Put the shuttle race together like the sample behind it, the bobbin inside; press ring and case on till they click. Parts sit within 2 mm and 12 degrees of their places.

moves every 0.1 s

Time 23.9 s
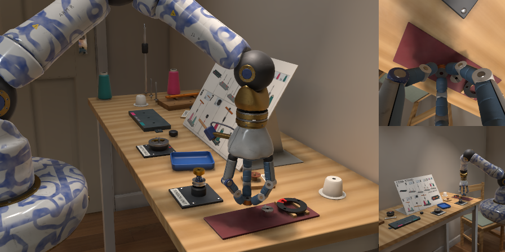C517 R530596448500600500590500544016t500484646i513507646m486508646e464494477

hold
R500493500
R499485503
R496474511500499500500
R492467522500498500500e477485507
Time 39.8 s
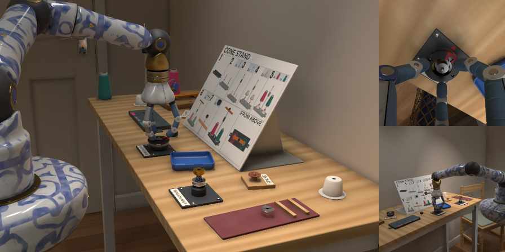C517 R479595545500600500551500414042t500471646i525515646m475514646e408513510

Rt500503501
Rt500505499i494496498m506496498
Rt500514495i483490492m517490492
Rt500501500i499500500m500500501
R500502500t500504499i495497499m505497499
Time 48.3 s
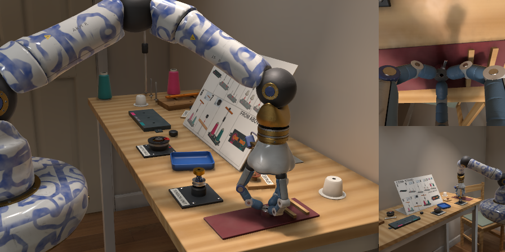C517 R541604450500600500598500481018t500482634i514508634m486508634e472507479

Rt500502498i496498497m504498497
Rt500504497i493496495m507497495
R499499500t500504497
R499494500
R500488500
R500484500
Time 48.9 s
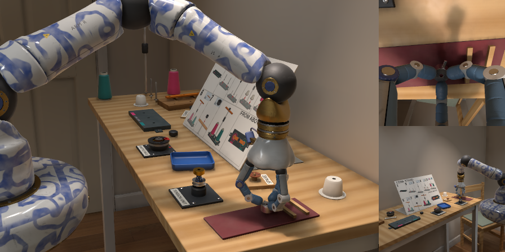C517 R540601450500600500598500481018t500482633i514508633m486508633e472506479

R500483500
R500489500
Re499502503
hold
hold
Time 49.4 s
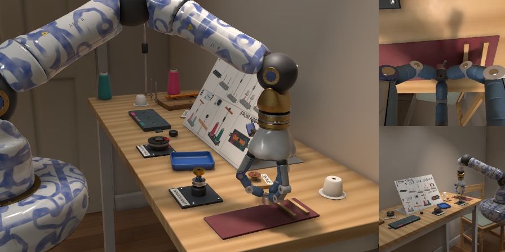C517 R540597450500600500598500481018t500482633i514508633m486508633e470504479

R499493500500503500500
R498484502500506500500
R493472510500510500500
R487465520500514500500
R478470534499516500500
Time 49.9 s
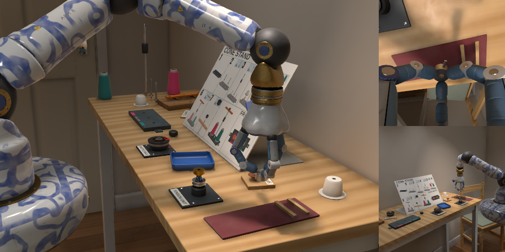C517 R536585456501600500593499464018t500482633i514508633m486508633e464499481

R471479545500517501500e462490525
R467489551500518501500e460496527
R466497552500518500500e460500526
R466500552500518500500e460501523
R465500552500518501500e461503520
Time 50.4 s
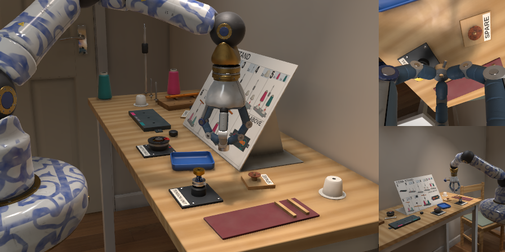C517 R518581484501600499576499436018t500482633i514508633m486508633e443496495

R466500551500518501500t500503498m507497495e462505518
R466500552500518500500e463507516
R466500552501518500500e464508514
R466500552501518501500e466510512
R466500551500518501500e469510510
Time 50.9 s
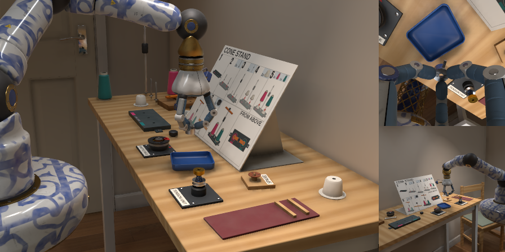C517 R500581512500600499551500414018t500482633i514508633m486508633e422500504

R466500552500518500500e471511508
R466501552501518500500e473512507
R467503551501517500500e477515507
R470509547501516500500e482516507
R474515539501515500500e487517507
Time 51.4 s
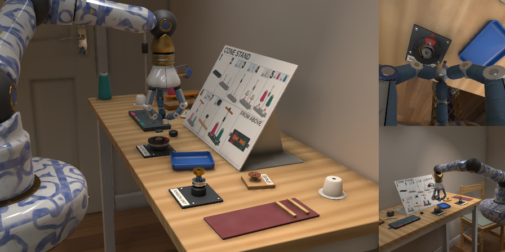C517 R482584539500600499521499402018t500482633i515508633m486508633e408508508

R483517525501511501500
R493515511500506501500
R499509503500503500500
hold
R500500499501500500500
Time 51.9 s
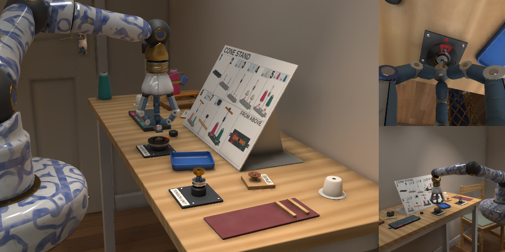C517 R479589544500600499512499401018t500482633i515508633m486508633e406513510

Rt500503499i492497495
hold
hold
R499502500501500498500
R499505499502501495500
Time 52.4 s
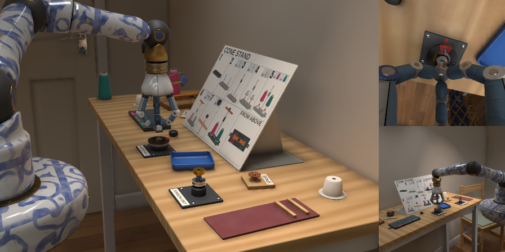C517 R479590544502600501512501401018t500482633i514508633m485508633e406512510

R497507499503502492500
R497508499504503489500
R497508498504504487500
R497508498504504487500e469511497
R498507499504503490500
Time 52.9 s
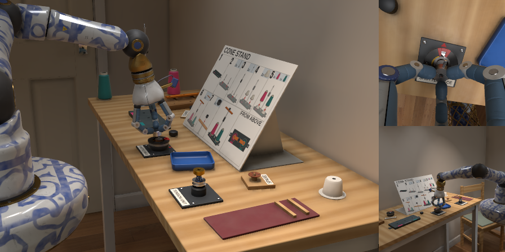C517 R478594544522597507507506400018t500482633i514508633m485508633e392515508

R499507499502501494500
R500506499501500497500
R500505500
R502503501500500501500
R504501501499500503500
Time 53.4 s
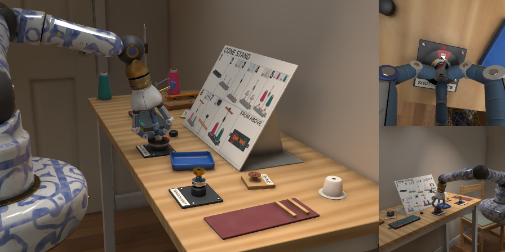C517 R478597544525596508506507400018t500482633i514508633m485508633e389517508

R504500501498500506500
R503500501497500509500
R503501501496500511500
R503501500496500511500
R502502500497500511500
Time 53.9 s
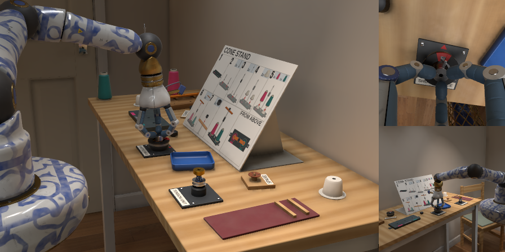C517 R479597544508600502505502400018t500482633i514508633m485507633e400516510

R501503501497500511500
R501501501498500507500
R500500500e504505502
Re499503501
hold
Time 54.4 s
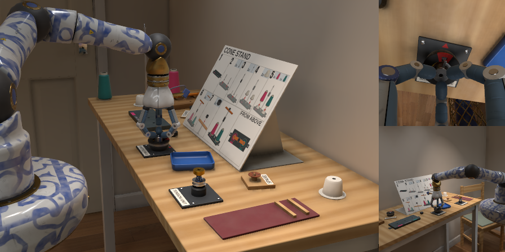C517 R479598544500600500505500400018t500482633i514508633m485507633e407517512

hold
R500503500500498500500t500504498i491496494m509497495
R500505500500495500500t500507496i488494491m512495492
R500507500500495500500t500509495i486493489m514494490
R500507500500496500500
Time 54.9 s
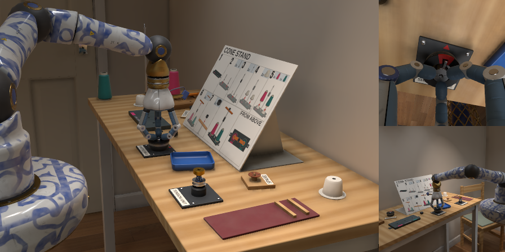C517 R479599544500600500511500401018t500482633i514508633m485508633e407517512

R500510500i486492489
R500513500
R500514499t500509494i487492491m514493491
R500516499
hold
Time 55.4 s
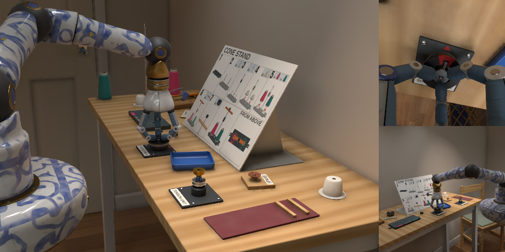C517 R479600544500600501512501401019t500481630i514508630m485507630e408518512

R500514500
R500510500
R500505500
R500500500
R500496500
R500496500
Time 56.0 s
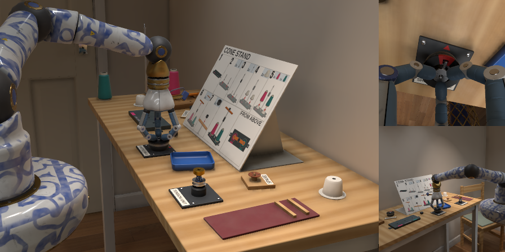C517 R479600544499600500512500401018t500482632i514508632m485507632e408517511

R500497500
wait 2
Rt500505497i493496495m508496495
Rt500499500i500499500m501500500
Ri501500500m499500500
Rt500498500i502501500m498501500
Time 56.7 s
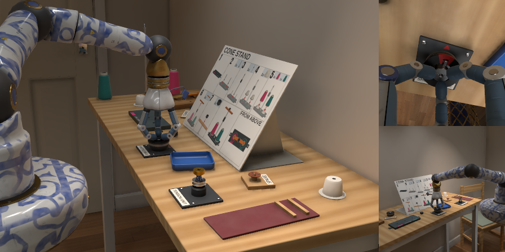C517 R479599544500600500512500401018t500481632i514508633m485507633e408517511

Rt500496500i504503500m496502500
Rt500495500i506504500m494504500
hold
hold
hold
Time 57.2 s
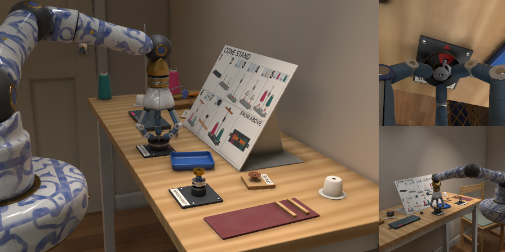C517 R479599544499600500512500401032t500476632i520512633m479511633e408516511

hold
R500497500
R500491500m501501499e498500500
R500481500t500495500i504502499m497503499
R500471499t500491502i508504501m493505501
R500462499
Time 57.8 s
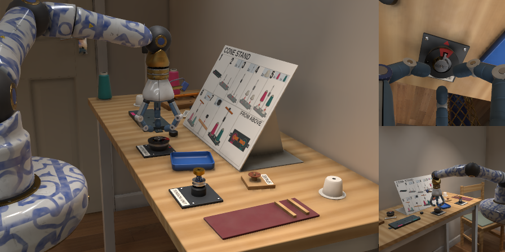C517 R479591544500600500512500401039t500472633i523514633m476514633e407513510

R500458499m495503501
R500457500e501484493
R500459500
R500467500
R501478500
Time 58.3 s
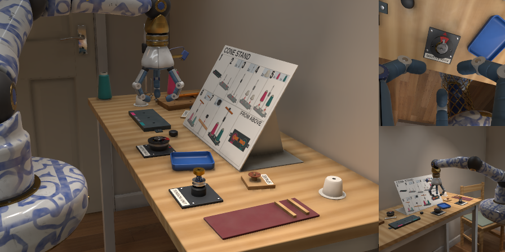C517 R479570544500600500512500401050t500467634i528516634m472517634e407504506

R501488500
R500495500
hold
hold
hold
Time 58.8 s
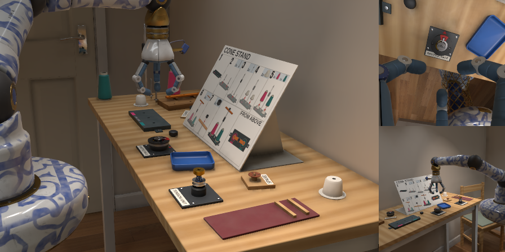C517 R479566544500600500512500401050t500467634i528516634m472517634e408503506

hold
hold
hold
hold
hold
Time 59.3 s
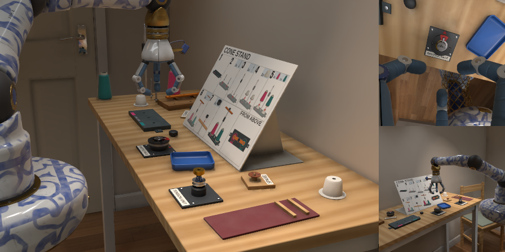C517 R479566544500600500512500401050t500467634i528516634m472517634e408503506

done
